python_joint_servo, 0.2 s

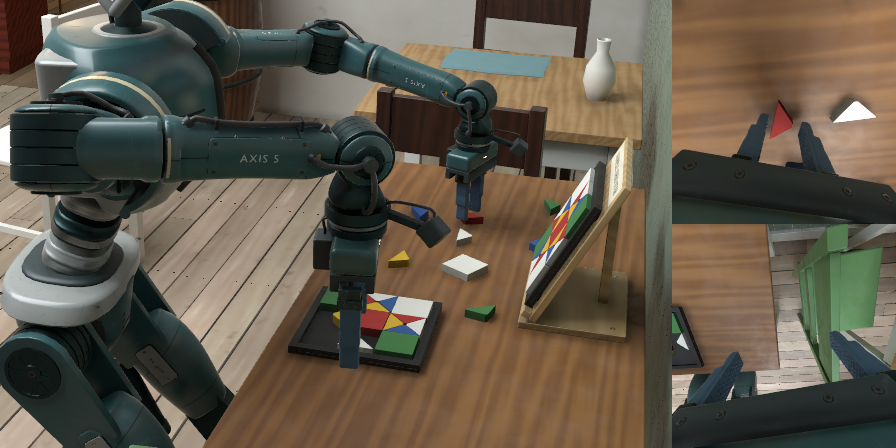R joints -14 112 16 106 110 -85 20, 386 -429 220, 0 0 -100, 0 -100 0, 110. L joints 79 51 -91 71 -94 78 -9, 542 371 28, 1 0 -100, -49 -87 -1, 39. Torso joints 361. Base. Camera 449 -1470 818, -7 91 -41, 100 9 2
right.servo_j([-0.250, 1.950, 0.277, 1.842, 1.926, -1.483, 0.354])
right.gripper.move(0.110)
left.servo_j([1.378, 0.886, -1.585, 1.242, -1.641, 1.369, -0.153])
left.gripper.move(0.039)
torso.move(0.361)
base.move(0.000, 0.000, 0.000)

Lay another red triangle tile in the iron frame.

left.servo_j([1.370, 0.882, -1.586, 1.234, -1.643, 1.359, -0.157])
left.gripper.move(0.019)
